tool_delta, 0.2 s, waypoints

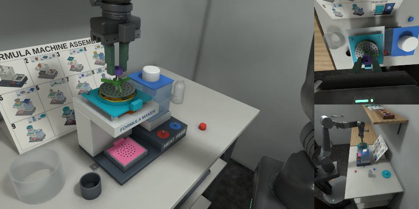R -80 226 508, 0 100 0, 66 0 75, 28. Base. Camera 516, 5 54 84, 100 -9 0

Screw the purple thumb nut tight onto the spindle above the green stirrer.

R499500508500500500489 B500499500
